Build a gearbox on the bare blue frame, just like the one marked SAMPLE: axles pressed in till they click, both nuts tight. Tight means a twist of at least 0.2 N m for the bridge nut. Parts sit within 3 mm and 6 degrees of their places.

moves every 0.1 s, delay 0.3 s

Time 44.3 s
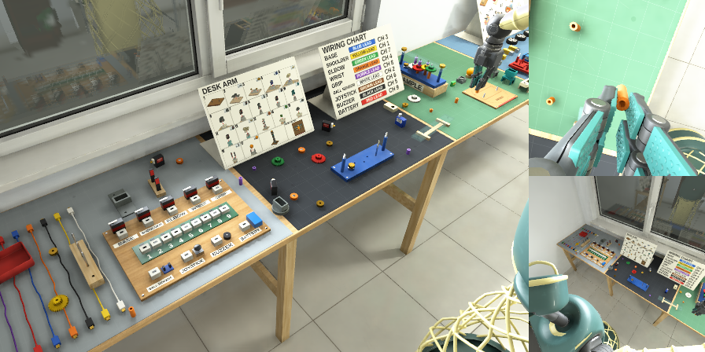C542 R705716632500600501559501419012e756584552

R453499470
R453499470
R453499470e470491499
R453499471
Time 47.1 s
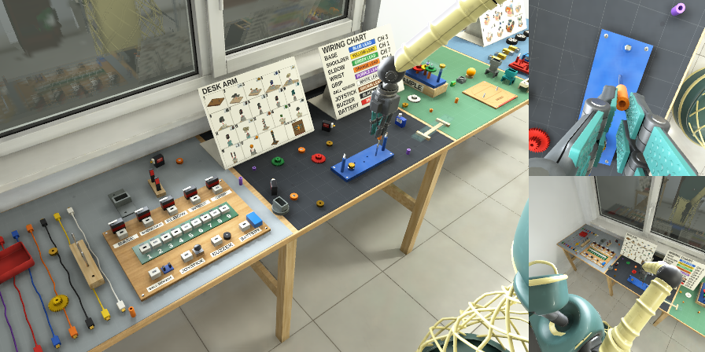C542 R598724565500600501559501420012e675577539

hold
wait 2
R499501500500500500507
R499503500
R500505500
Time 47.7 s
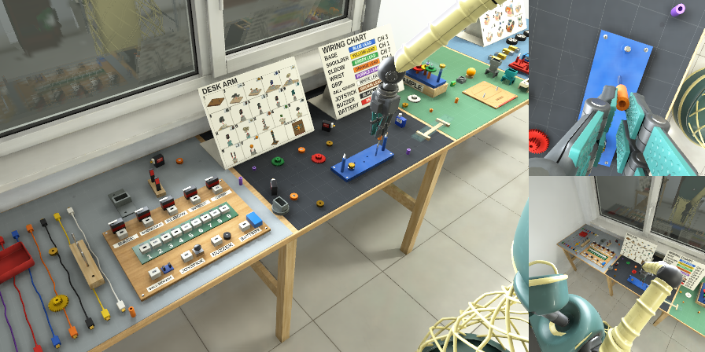C542 R599724565500600501559501420012e675577540

R500507500
R500510500
R500515500
R500522500
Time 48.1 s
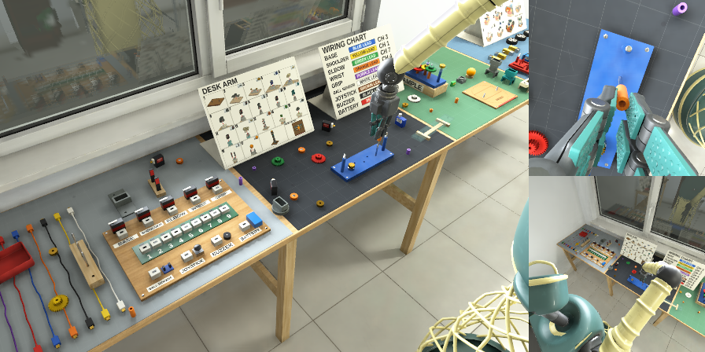C542 R599727565500600500559500420012e675579540

R500528500
R499526500
R500522500
R500515500
